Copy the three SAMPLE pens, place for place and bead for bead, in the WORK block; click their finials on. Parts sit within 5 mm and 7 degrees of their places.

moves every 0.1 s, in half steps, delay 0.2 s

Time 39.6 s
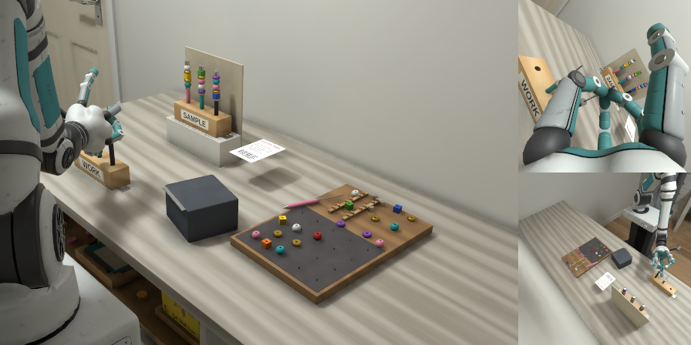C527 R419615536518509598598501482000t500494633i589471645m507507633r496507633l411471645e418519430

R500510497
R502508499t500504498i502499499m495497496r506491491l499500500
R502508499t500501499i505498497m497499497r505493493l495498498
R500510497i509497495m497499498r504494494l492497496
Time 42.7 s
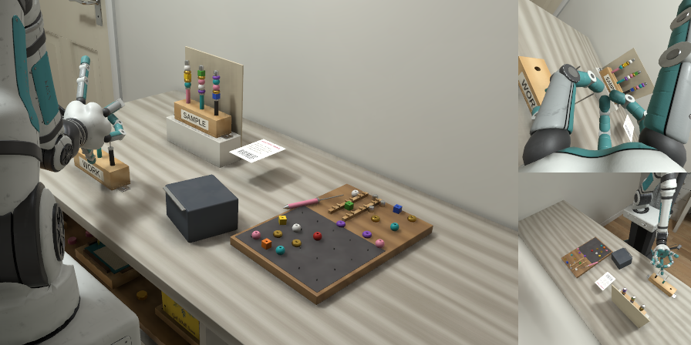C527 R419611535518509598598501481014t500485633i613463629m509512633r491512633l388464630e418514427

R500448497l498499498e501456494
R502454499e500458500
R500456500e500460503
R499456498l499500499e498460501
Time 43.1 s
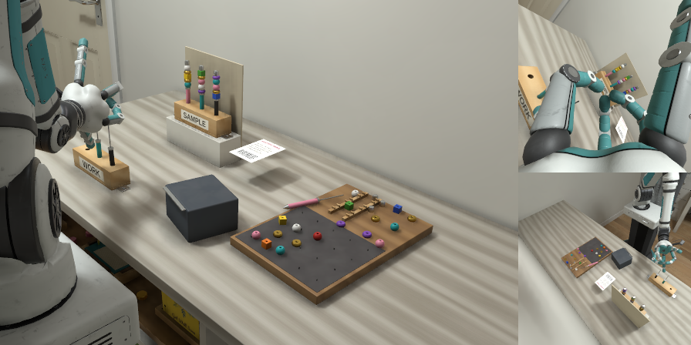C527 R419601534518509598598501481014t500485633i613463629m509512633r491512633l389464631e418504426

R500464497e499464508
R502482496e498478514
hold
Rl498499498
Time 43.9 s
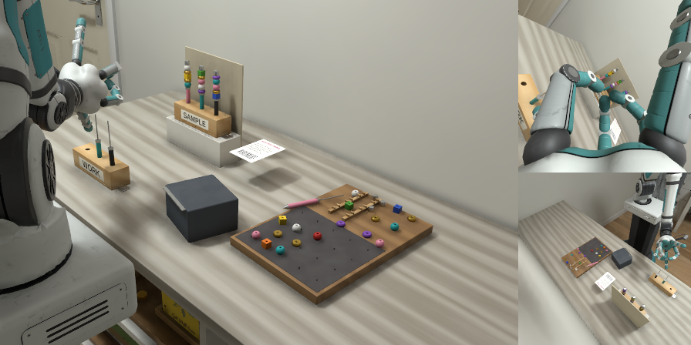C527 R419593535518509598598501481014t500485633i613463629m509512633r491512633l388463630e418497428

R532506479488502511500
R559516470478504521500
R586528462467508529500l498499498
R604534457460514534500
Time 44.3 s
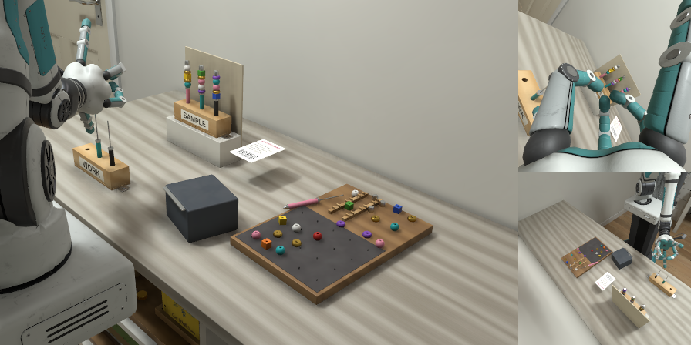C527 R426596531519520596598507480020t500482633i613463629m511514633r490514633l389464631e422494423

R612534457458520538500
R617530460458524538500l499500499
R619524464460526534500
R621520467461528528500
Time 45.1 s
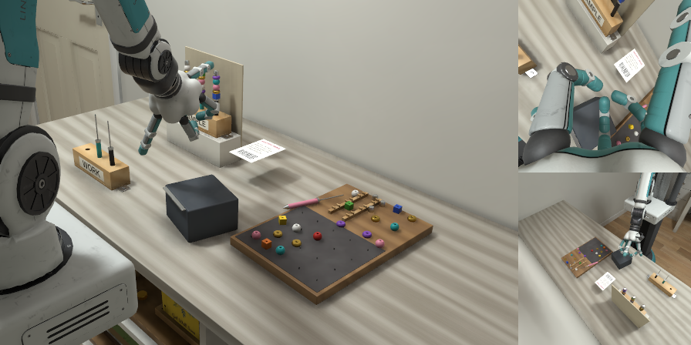C527 R474609515522576562576527440020t500482633i613463629m511515633r489514633l387463629e439489410

R620556482457526529500
R608562489457528526500
R596564493456526522500
R587564494460524516500
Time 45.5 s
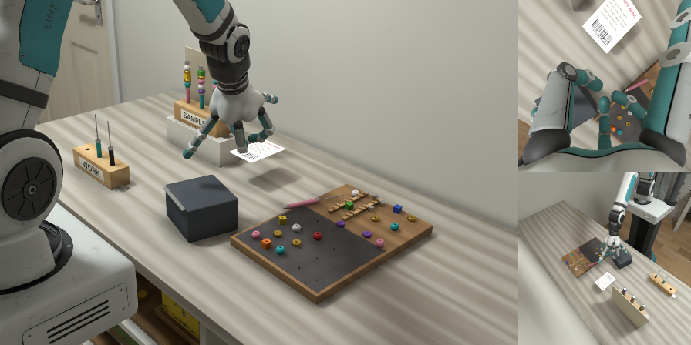C527 R503622510509596526554517418020t500482633i613463629m511515633r489514633l387463629e455500425

R582562490469520512500
R571552489479514508500
R552538490
R530522491
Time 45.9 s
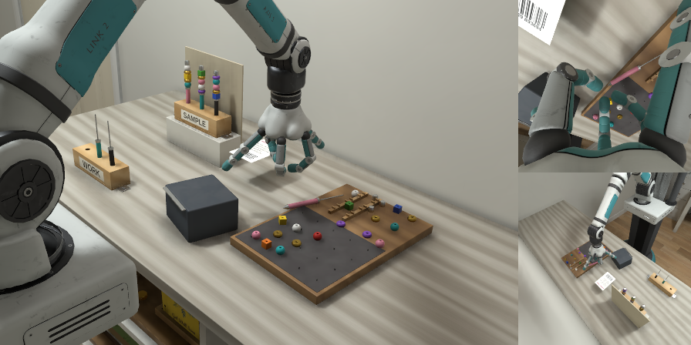C527 R521636508500600501540501408020t500482633i613463629m511515633r489514633l387463629e470518438

R511506495
R502498499500500500500
R499498498
hold
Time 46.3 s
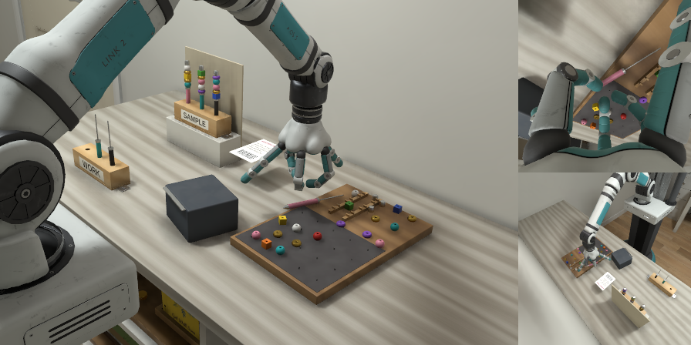C527 R525639507500600500540500408020t500482633i613463629m511515633r489514633l387463629e473521439

hold
hold
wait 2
R507516493
R515534487502498499500
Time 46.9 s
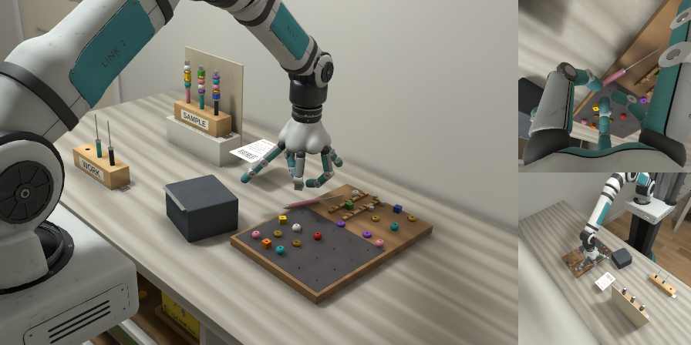C527 R525639507500600500540500408020t500482633i613463629m511515633r489514633l387463629e473521439

R516538488
R511532492500498500500
R504528495
R502522496
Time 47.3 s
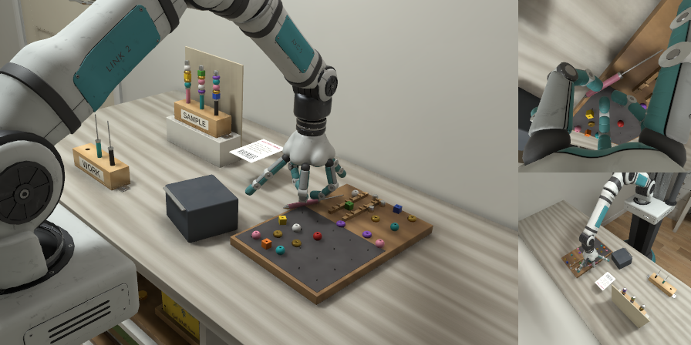C527 R528647505500600500541500409020t500482633i613463629m511515633r489514633l387463629e476526440

R500512497
hold
hold
Rt500502500m499498500r501498500
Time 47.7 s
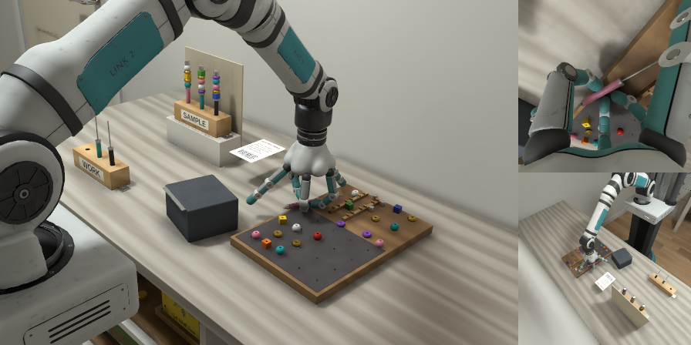C527 R528651505500600500541500409020t500482633i613463629m511515633r489514633l387463629e477528441

Rt500505500m497496500r503496500
Rt500505500m497496500
Rt500505500m497496500r504496500
Rt500501499m499499499r501499499l501500500
Rt500504497i498500501m498497497r503497497l503501502
Rt500506495i495501504m496495495r504495495l506502505
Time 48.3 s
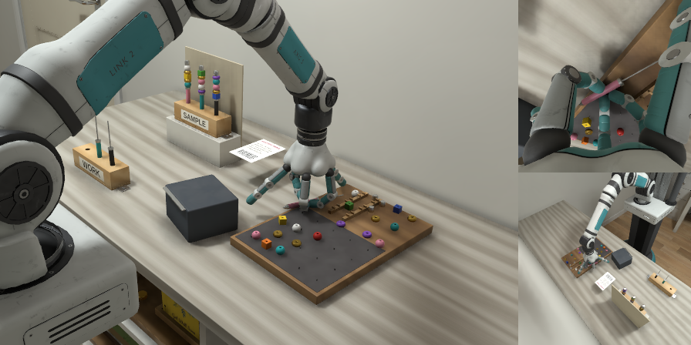C527 R528651505500600500541500409010t500488633i613463629m508511633r493510633l387463629e477527441

Rt500507495i494502505m496494495r504494495l506502505
R500496497i494502505l506502505
R500484497i494502505r503493494l506502505
R502468496i494502505l506502504
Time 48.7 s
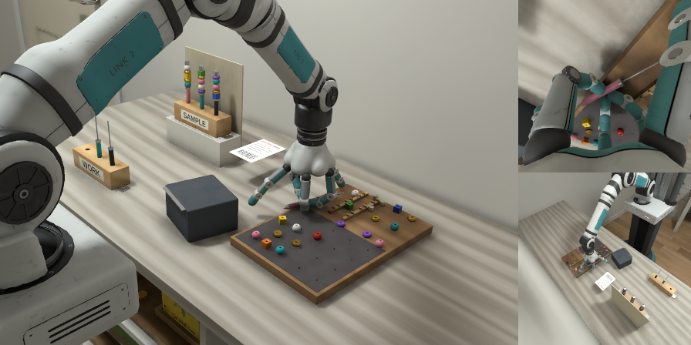C527 R528651505500600500541500409009t500488632i608465633m507511632r494510633l393465634e477527441

R515454479503500500500i494502504l506502504
R532450459507500503500i494502504l506502504
R558462434511500505500i494502504l506502504
R577482412512498506500i493502504l506502504
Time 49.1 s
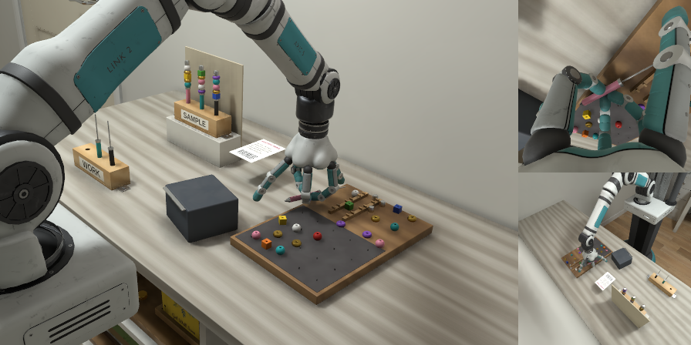C527 R531643503500600502541502409009t500488632i601467639m507511632r494510632l400468638e477521436

R585496402513500508500i494502504r503492495l507502504
R585502402515500507500l507502503
R583506403515500507500i497501502l505502503
R583510403515500507500i499501500r503492494
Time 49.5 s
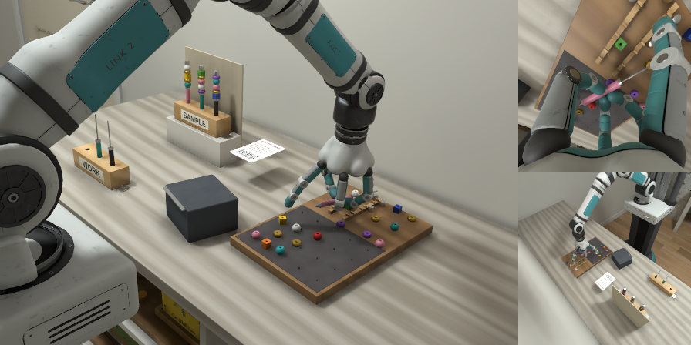C527 R550640481494599513541514410009t500488632i593469644m507510632r494510633l408470644e486519424

R583514403515500507500
R583518406514500505500
R576524413514500505500i498501501l501500500
R566528423511500505500
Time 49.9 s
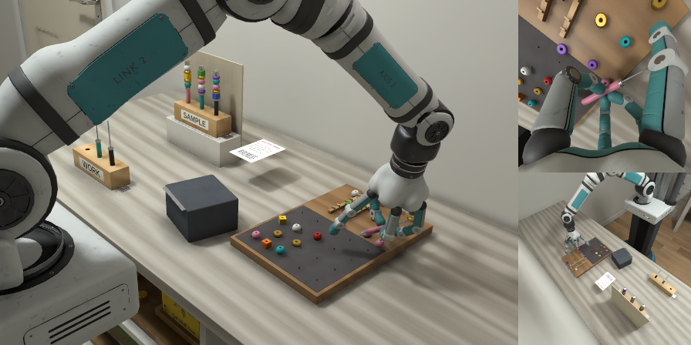C527 R566643463490597523540525412008t500488632i592470644m507510632r494510633l410471645e497525412

R543536450507500503500
R518542477
R503536493
R499524498
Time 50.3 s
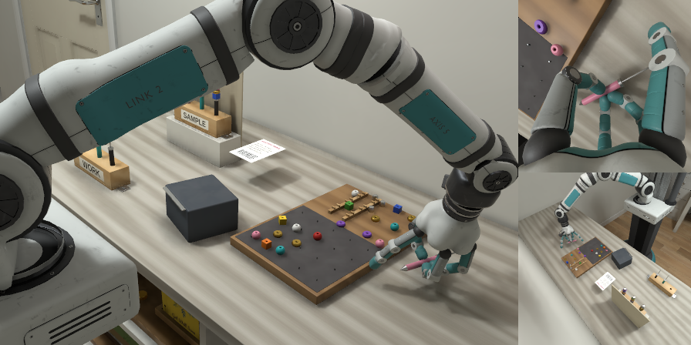C527 R578652449486595530539533414008t500488632i590471645m507510632r494510633l411471645e505535405

R498510501
hold
hold
Rt500506496i499500500m497494495r502491493
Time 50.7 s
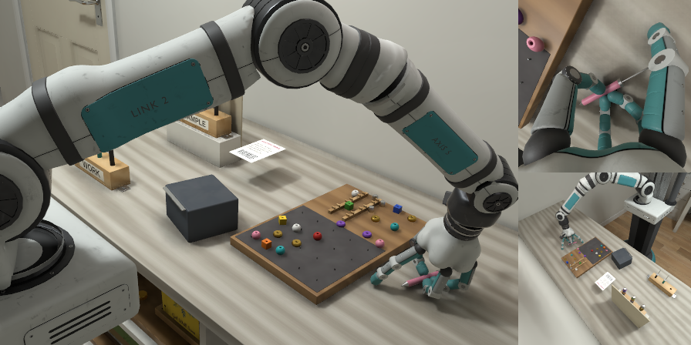C527 R578655449487595529539532414008t500488632i590471645m507510632r494510633l411471645e506538406

hold
hold
hold
R497498500
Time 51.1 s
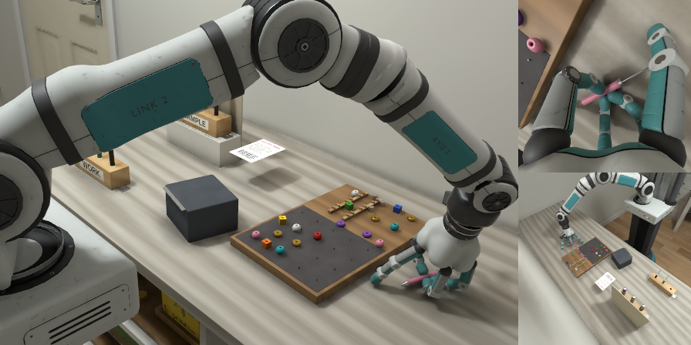C527 R578655449487595529539532414008t500488632i589471645m507510632r493510633l411471645e506537406

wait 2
R498498501
hold
Rt500503498m499497498r501495497
Rt500500499m500499500r500499500
Rt500499500m500501500r500501500
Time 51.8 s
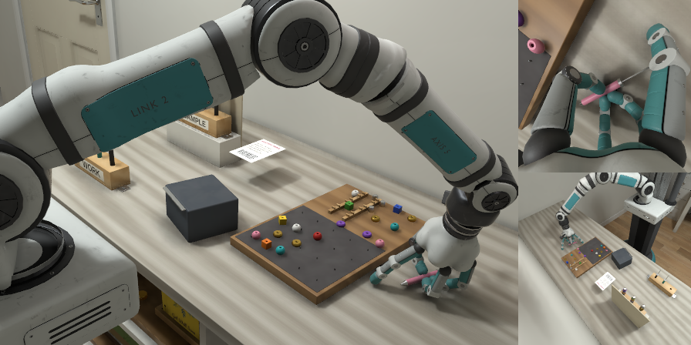C527 R578655449487595529539532414008t500488632i589471645m507510632r493510633l411471645e506537406

Rt500499500m501501500r499501500
Rt500499500
Rt500498500m501502500r499501500
Rt500496500i503499499m502503500r497504500l497499499
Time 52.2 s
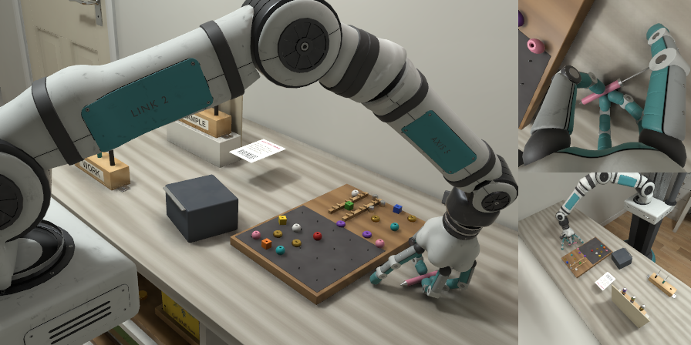C527 R578655449487595529539532414011t500487632i589471645m508511632r493511633l411471645e506537406

Ri512496494l488496493
Rt500497501i516495491l487496492
Ri517494488m501501500l487496492
Ri513496490l489496492
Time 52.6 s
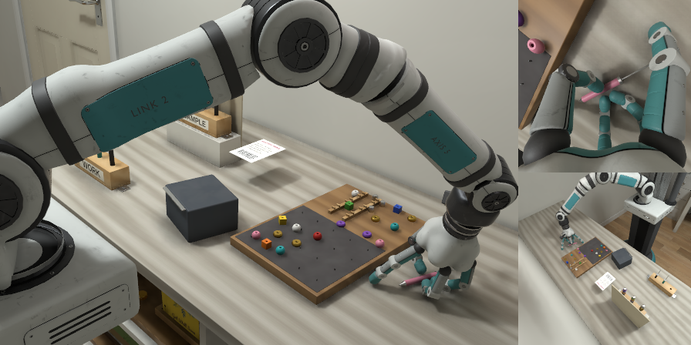C527 R578655449487595529539532414018t500483632i596469642m510514632r490514633l405469642e506537406

Rl491497493
Ri505498496l492497493
hold
hold
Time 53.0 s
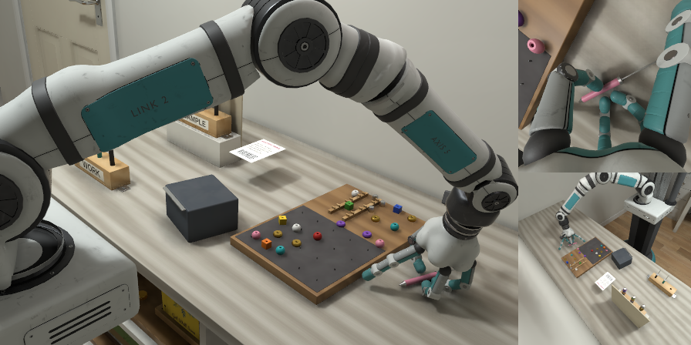C527 R578655449487595529539532414020t500482633i611464631m510514632r490515633l392465633e506537406

R499474498i501500499
R499454498502496499500l499500499
R504460502499476491500i502499498
R508480504494454482500
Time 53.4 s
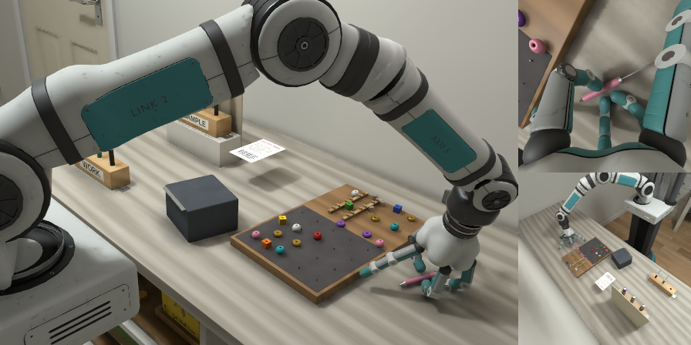C527 R578652449487595529540532414020t500482633i611464631m510514632r490515633l388464630e505534405

R512490506490442480500
R514492505490436480500i501500499
R512494506492436481500
R514492505490436483500
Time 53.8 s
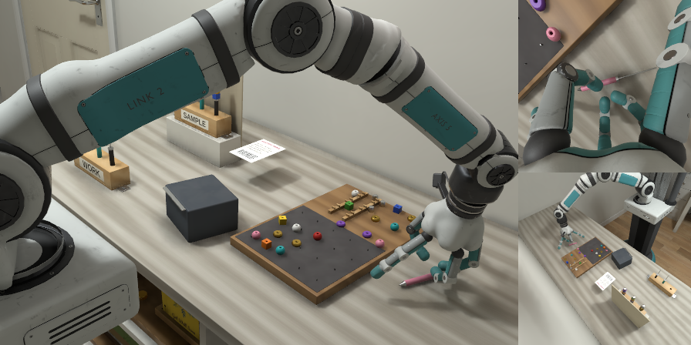C527 R581648450490598519576520438020t500482633i612463629m510514632r490515633l387464629e504534408

R514492505491434484500i502500498
R512494506491434487500
R514494505492434489500
R514494505493434490500i503499497
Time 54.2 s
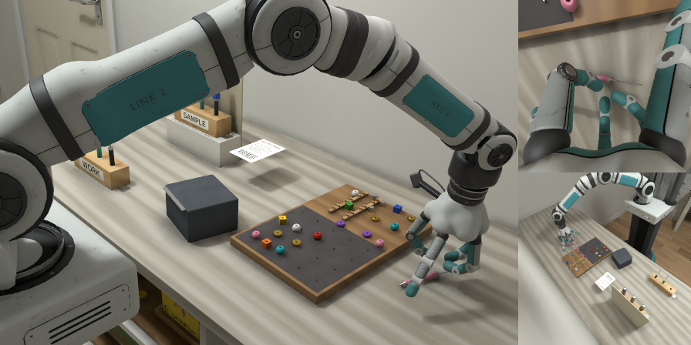C527 R584647451495599510597508476020t500482633i611464631m510514632r490515633l387464629e504537412

R514494505493434493500
R512494506493432493500
R514496505495432494500i502499498
R515496504499432496500
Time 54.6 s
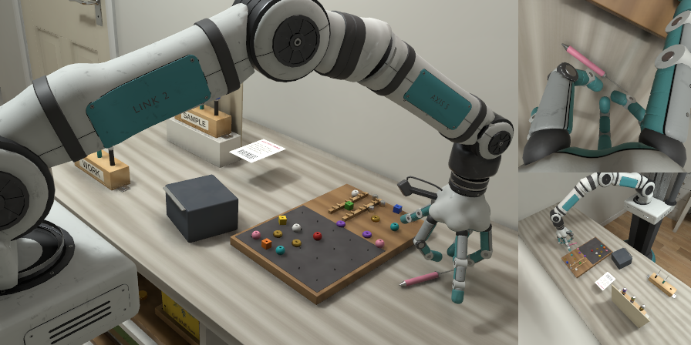C527 R587646452498600502596501527020t500482633i612464630m510514632r490515633l387464629e504540414

R514496502499432498500
R514494502500432500500i500500499
R514496505500432500500
R514496505502432499500
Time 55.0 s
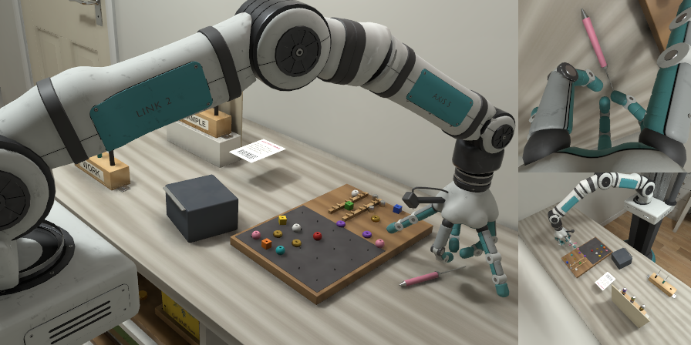C527 R591645453500600500569500572020t500482633i613463629m510514632r490515633l387464629e505543415

R514496505500432500500i503499497
R515496504499432498500i504499496
R512498503500432500500i504499496
R512496503502434499500i504499496
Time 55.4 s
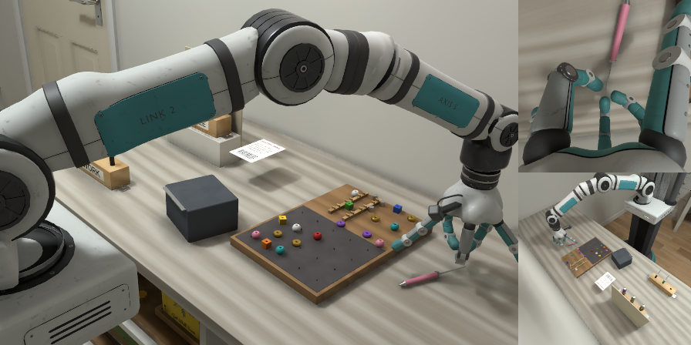C527 R595645455500600500517500599020t500482633i610464632m510514632r490515633l387464629e507549416

R512498503502440499500
R512498503500446500500
R508500501500460500500
R506500501500474497500
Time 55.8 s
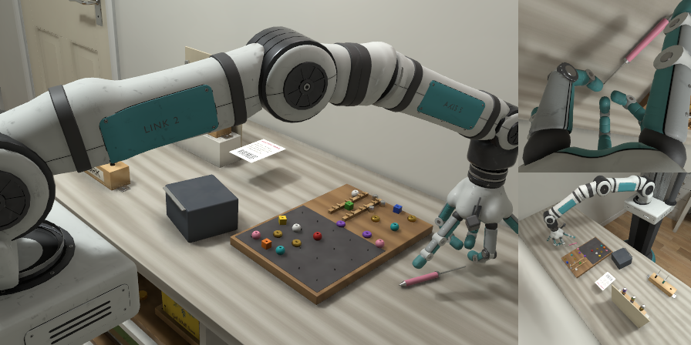C527 R598645456500600501475499597020t500482633i611464631m510514632r490515633l387464629e508555416

R500498500500486497500
R497496500500496500500
hold
hold
